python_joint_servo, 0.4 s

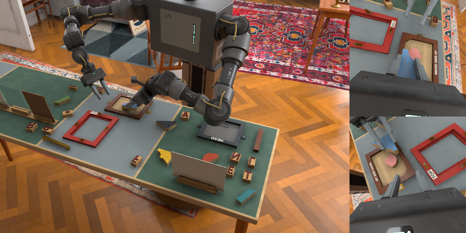R joints 69 64 -81 120 -48 8 -119, 445 -228 74, 10 67 -73, 99 -15 0, 42. L joints 53 15 -65 116 -64 -32 -98, 417 -89 64, 14 -72 -68, -98 -19 0, 34. Torso joints 724. Base. Camera 1334 754 959, -66 -43 -62, -55 84 0
right.servo_j([1.205, 1.120, -1.418, 2.093, -0.834, 0.137, -2.074])
right.gripper.move(0.042)
left.servo_j([0.929, 0.269, -1.141, 2.021, -1.120, -0.551, -1.702])
left.gripper.move(0.034)
torso.move(0.724)
base.move(0.000, 0.000, 0.000)

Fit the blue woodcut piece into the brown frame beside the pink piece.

right.servo_j([1.161, 1.189, -1.401, 2.134, -0.765, 0.024, -1.956])
left.servo_j([0.922, 0.268, -1.145, 2.019, -1.114, -0.556, -1.711])
left.gripper.move(0.028)
